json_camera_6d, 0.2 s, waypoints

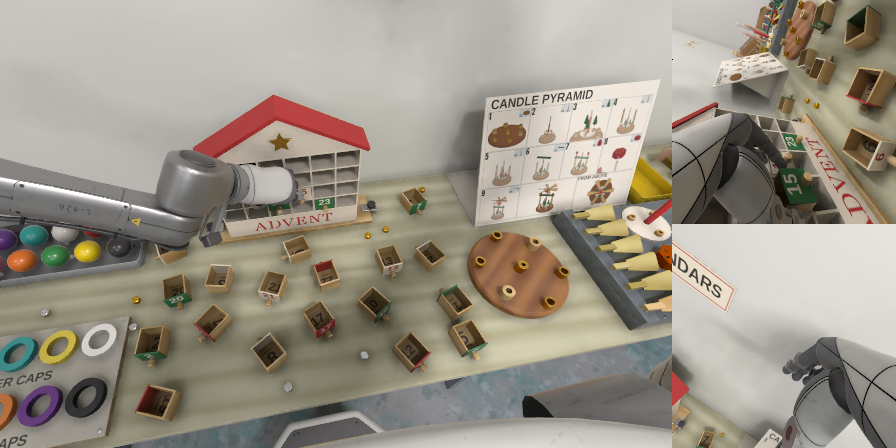R 224 -354 361, 0 60 80, -18 -79 59, 104, tips 9 -10 133, 25 112 135, 7 113 135, -11 113 131. L -119 -52 679, -11 5 99, -98 15 -11, 33, tips 13 -16 134, 16 -82 135, 7 -49 68, -11 -46 60. Base. Camera 658, 0 -60 -80
{"right": {"position": [0.224, -0.354, 0.361], "rotation": [-0.983, 0.145, -0.110, -0.182, -0.785, 0.592], "gripper": 0.104, "thumb": [0.009, -0.010, 0.133], "index": [0.025, 0.112, 0.135], "middle": [0.007, 0.113, 0.135], "ring": [-0.011, 0.113, 0.131]}, "left": {"position": [-0.119, -0.052, 0.679], "rotation": [0.159, 0.987, -0.030, -0.982, 0.155, -0.112], "gripper": 0.033, "thumb": [0.013, -0.016, 0.134], "index": [0.016, -0.082, 0.135], "middle": [0.007, -0.049, 0.068], "ring": [-0.011, -0.046, 0.060]}, "base": [0.000, 0.000, 0.000]}

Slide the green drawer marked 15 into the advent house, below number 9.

{"right": {"position": [0.224, -0.354, 0.361], "rotation": [-0.983, 0.145, -0.111, -0.182, -0.785, 0.592], "gripper": 0.104, "thumb": [0.009, -0.010, 0.133], "index": [0.025, 0.112, 0.135], "middle": [0.007, 0.113, 0.135], "ring": [-0.011, 0.113, 0.131]}, "left": {"position": [-0.119, -0.050, 0.677], "rotation": [0.159, 0.987, -0.030, -0.982, 0.155, -0.112], "gripper": 0.032, "thumb": [0.013, -0.016, 0.134], "index": [0.016, -0.083, 0.135], "middle": [0.007, -0.047, 0.075], "ring": [-0.011, -0.044, 0.067]}, "base": [0.000, 0.000, -0.001]}
